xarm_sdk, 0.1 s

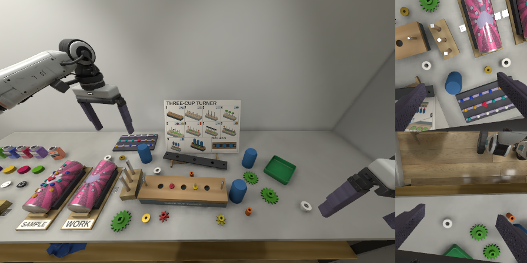R 338 -336 228, 0 0 -100, 0 100 0, 128. L 513 407 263, 0 0 -100, 0 100 0, 128. Base. Head 10 38. Camera 155 14 572, 78 13 -61, 17 -99 0
right.set_servo_cartesian([337.5, -335.8, 228.3, 179.9, 0.0, 179.8])
right.set_gripper_position(850)
left.set_servo_cartesian([512.7, 406.7, 262.7, -180.0, 0.0, -180.0])
left.set_gripper_position(850)
base.move(0.0, 0.0, 0.0)
head.move(9.6, 37.9)

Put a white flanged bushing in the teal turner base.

right.set_servo_cartesian([337.4, -335.1, 227.9, 179.9, 0.0, 179.8])
left.set_servo_cartesian([512.6, 406.8, 262.9, -180.0, 0.0, -179.9])
head.move(9.4, 38.0)
